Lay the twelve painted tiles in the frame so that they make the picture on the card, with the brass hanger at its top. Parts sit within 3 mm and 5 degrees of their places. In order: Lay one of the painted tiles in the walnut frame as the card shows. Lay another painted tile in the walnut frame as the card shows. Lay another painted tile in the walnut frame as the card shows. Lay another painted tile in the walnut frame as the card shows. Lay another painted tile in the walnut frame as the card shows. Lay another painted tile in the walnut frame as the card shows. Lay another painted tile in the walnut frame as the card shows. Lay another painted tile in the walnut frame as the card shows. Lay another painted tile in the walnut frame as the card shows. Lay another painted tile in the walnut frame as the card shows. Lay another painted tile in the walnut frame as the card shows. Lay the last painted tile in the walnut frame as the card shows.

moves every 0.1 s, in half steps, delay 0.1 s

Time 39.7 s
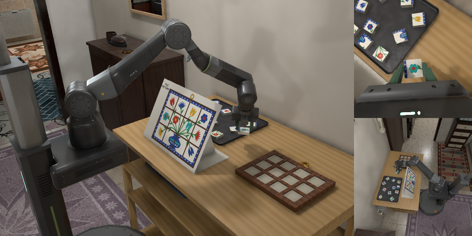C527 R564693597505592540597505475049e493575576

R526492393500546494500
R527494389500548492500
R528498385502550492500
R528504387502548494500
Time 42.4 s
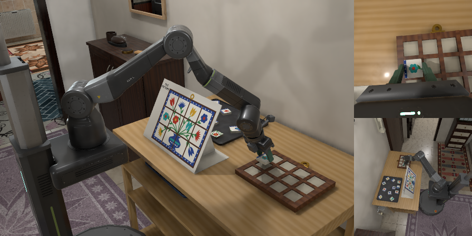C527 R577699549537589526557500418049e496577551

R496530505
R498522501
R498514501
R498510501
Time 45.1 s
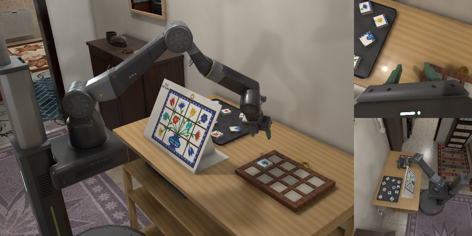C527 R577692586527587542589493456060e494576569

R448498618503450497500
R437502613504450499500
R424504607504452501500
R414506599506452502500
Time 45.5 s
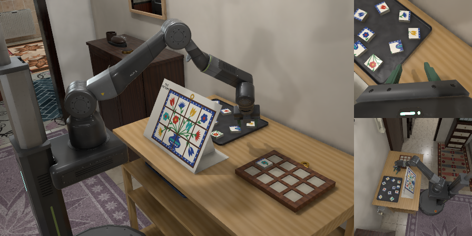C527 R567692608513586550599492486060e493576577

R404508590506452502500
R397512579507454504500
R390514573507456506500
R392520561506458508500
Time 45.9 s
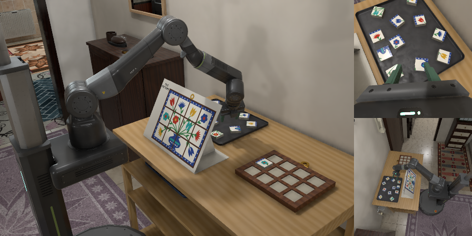C527 R547693628493584554598494521060e489574587

R398522548508462509500
R415524533506470508500
R437526521504480507500
R459526511502488507500
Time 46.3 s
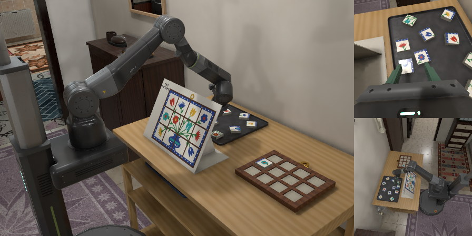C527 R526697639474580554588497547060e486575595

R480520504501494504500
R491512502
hold
hold
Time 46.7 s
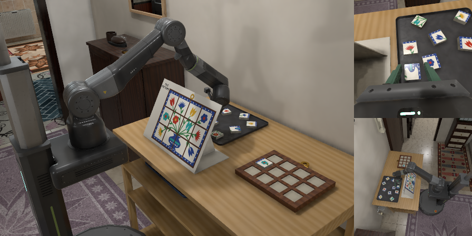C527 R521702640468579553585500552060e487578598

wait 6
R499502498
hold
hold
hold
hold
R500500500
hold
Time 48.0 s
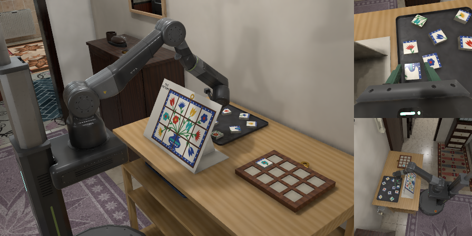C527 R521702640468579553585500552060e487579597

hold
hold
R497518495500498500495
R496532493
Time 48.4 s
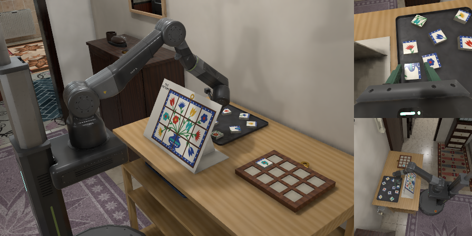C527 R521703640468579552585500553060e488580598

R498530493
R499518498
R498512499
R498508499
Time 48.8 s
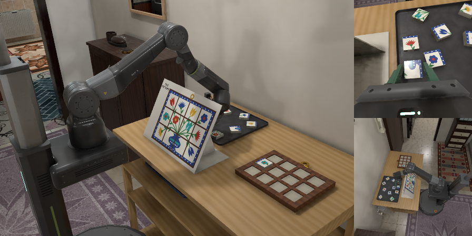C527 R521707639467579552585500553055e489583598

R500504500
hold
R498502499500500500460
R498502499500500500460
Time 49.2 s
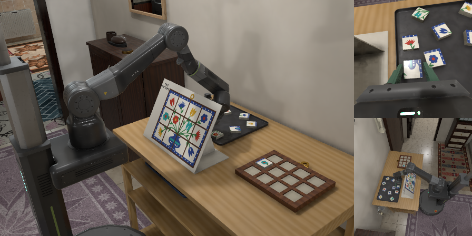C527 R521708639468579552585500553049e490583598

R498502499500500500490
R498502499500500500490
R498502499500500500490
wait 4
R498494499
R498486499
R498474499
R501464502
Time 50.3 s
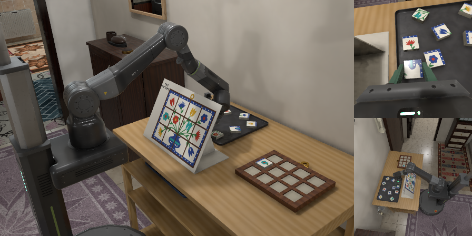C527 R521706639468579552585500553049e489581597

R518454510506508493500
R538448518512516489500
R564450523517526484500
R589458529520536481500
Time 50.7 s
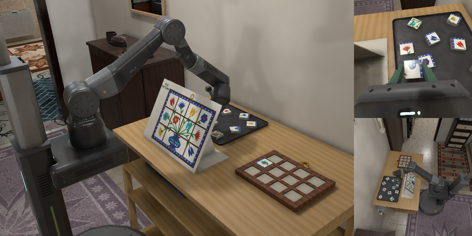C527 R527696642476577559589492545049e486575594

R606466524523544480500
R612468515525548480500
R616474502522550482500
R617478492521550485500
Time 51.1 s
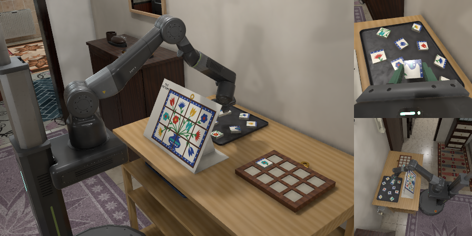C527 R546689646504569572596476517049e488575591

R616480476519552487500
R613482465518554489500
R607486451515554492500
R601490436514554494500
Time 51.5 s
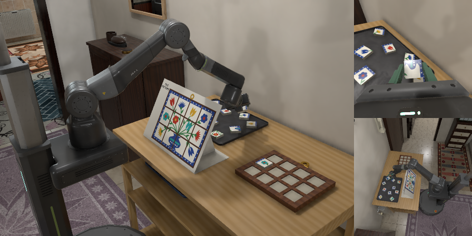C527 R574684642542555572591468472049e493579584

R592490423514556496500
R583492412513556500500
R571496402513554504500
R562498393513554506500
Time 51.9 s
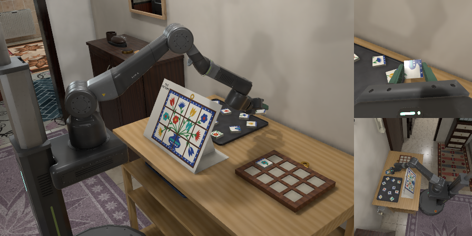C527 R594682625568549555572472436049e496582577

R549498385512554508500
R538500380512556510500
R527502376512556510500
R515504373512554510500
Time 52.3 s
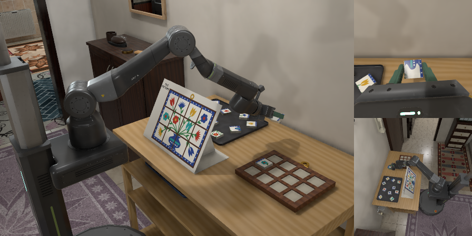C527 R604682604581550532546481413049e497581572

R506506370514554510500e494488471
R495506371514554508500
R486506373513554506500
R477510374511554505500
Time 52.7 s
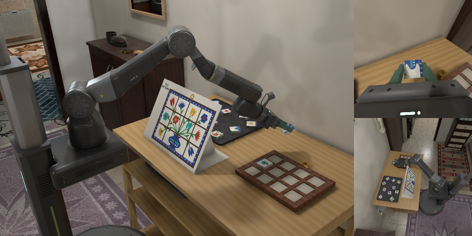C527 R607683572584555500504494400049e497579563

R467512381511554505500
R457514387512554508500
R446516394512554510500
R436518401513554512500
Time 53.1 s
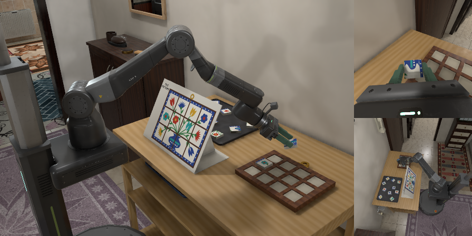C527 R601685547575560473465502406049e496578557

R425522415512552514500
R420526426512550516500
R419532442511546518500
R425536457511540518500
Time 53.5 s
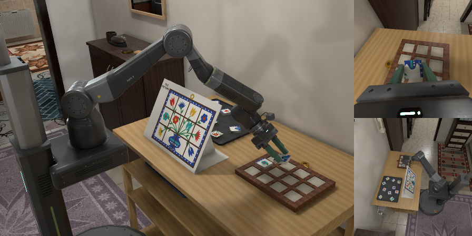C527 R586690529554570454432504427049e495576551

R439538473510530516500
R455536482507520512500
R475528492504510507500
R490518499503504503500
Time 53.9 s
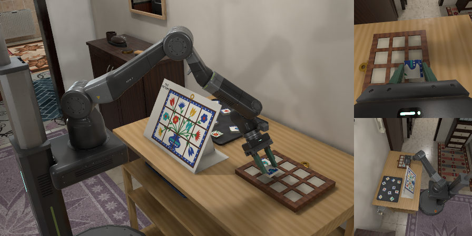C527 R574698523536578449419500442049e496578548

R496508501
hold
hold
hold
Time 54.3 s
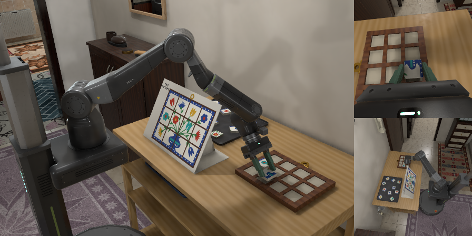C527 R574699523535579450418500442049e496579547

hold
hold
hold
R496500501
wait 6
R495508509498500499500
R492516514
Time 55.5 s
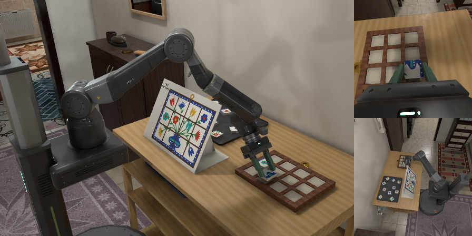C527 R574700523535579450418500443049e497579548

R492518512
R497516503
R498514499
R498512499
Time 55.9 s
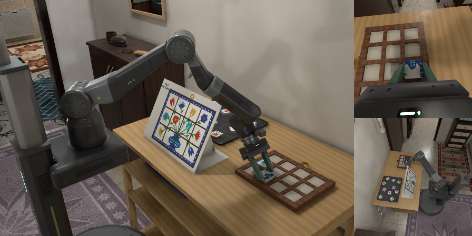C527 R573703525535579449418500442049e498581549

R498506501500500500500
hold
R498500499500500500500
hold
R498500499500500500515
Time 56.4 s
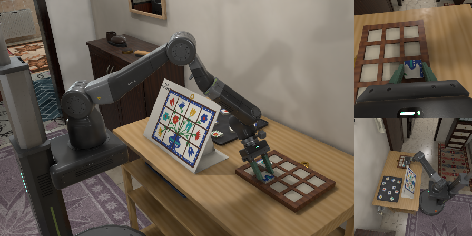C527 R573705525535579449418499443049e498582549

R498500501500500500505
hold
hold
hold
R498494499
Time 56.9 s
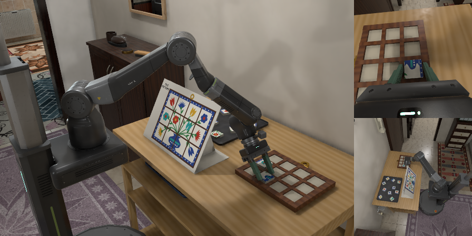C527 R573705525535579449418499443054e498582549

R498484499
R496472501
R499466504
R516464522499494496500
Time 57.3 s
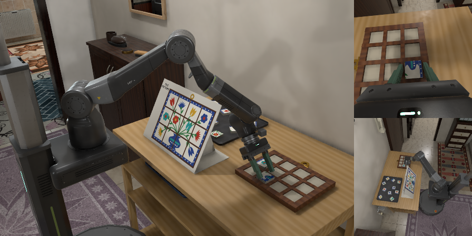C527 R573700525535579449418499442054e496578549

R534466546500488494506
R549474571498482491500
R558480591499478489500
R558484605499474489500
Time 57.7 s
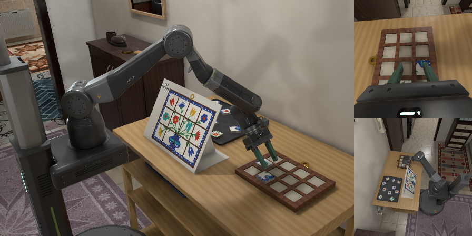C527 R580694534542577452423502436054e496577554

R555486615498474491500
R548490619498474491500
R540494623498472491500
R533494625500472492500
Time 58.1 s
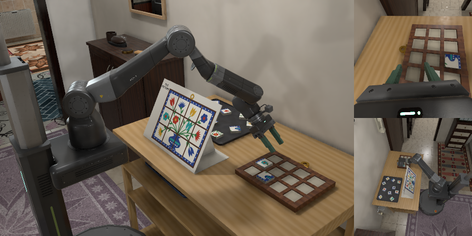C527 R593691561557573462439506421060e497581568

R524496626500472494500
R516496628500472494500
R509496630500472494500
R501498630499472496500
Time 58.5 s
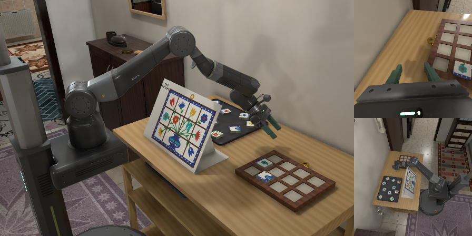C527 R597691585566570473454508411060e496583578

R490502629499472496500
R482502628497474495500
R474502628497474497500
R466502626499472498500
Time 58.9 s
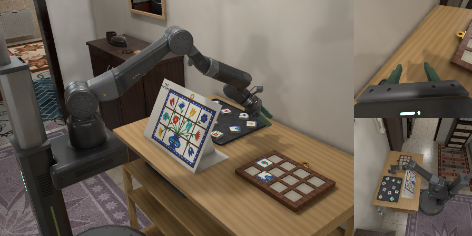C527 R595691617573568487476508403060e493586593

R460504624499472498500
R451506621498472499500
R444508617498472501500
R437508611498474501500
